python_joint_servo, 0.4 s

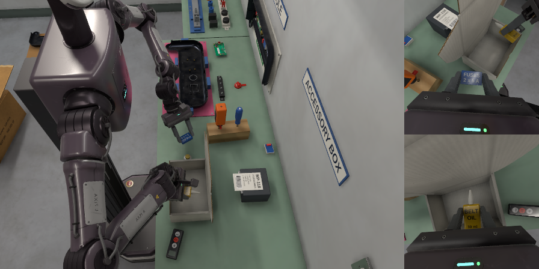R joints 10 73 -61 131 -28 -47 -62, 299 -198 135, 33 13 -94, -16 -97 -19, 40. L joints 25 55 -74 129 -28 -42 -124, 306 24 173, 29 -49 -82, -86 -51 0, 49. Torso joints 937. Base. Camera 325 -660 1189, 4 56 -83, 100 -7 0
right.servo_j([0.167, 1.278, -1.067, 2.293, -0.495, -0.827, -1.087])
right.gripper.move(0.040)
left.servo_j([0.440, 0.957, -1.298, 2.253, -0.482, -0.725, -2.167])
left.gripper.move(0.049)
torso.move(0.937)
base.move(0.000, 0.000, 0.000)

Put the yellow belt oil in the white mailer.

right.servo_j([0.281, 0.897, -1.207, 2.097, -0.554, -1.045, -1.231])
right.gripper.move(0.035)
left.servo_j([0.439, 0.958, -1.298, 2.254, -0.481, -0.725, -2.167])
left.gripper.move(0.045)
